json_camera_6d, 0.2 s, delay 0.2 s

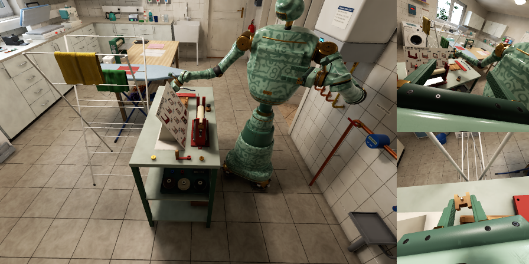R -254 -300 1469, -76 56 34, -14 -65 75, 32. L 428 -282 885, -75 -38 54, 65 -54 53, 110. Base. Camera 834, 2 -77 -64
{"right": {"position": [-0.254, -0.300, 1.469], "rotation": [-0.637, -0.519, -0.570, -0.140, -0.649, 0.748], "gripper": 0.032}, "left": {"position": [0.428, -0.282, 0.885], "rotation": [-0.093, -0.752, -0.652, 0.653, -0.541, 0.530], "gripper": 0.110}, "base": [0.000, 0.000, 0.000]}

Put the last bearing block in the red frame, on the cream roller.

{"right": {"position": [-0.173, -0.333, 1.420], "rotation": [-0.642, -0.527, -0.557, -0.113, -0.654, 0.748], "gripper": 0.023}, "left": {"position": [0.428, -0.282, 0.886], "rotation": [-0.093, -0.752, -0.652, 0.653, -0.541, 0.530], "gripper": 0.110}, "base": [0.000, 0.000, 0.000]}
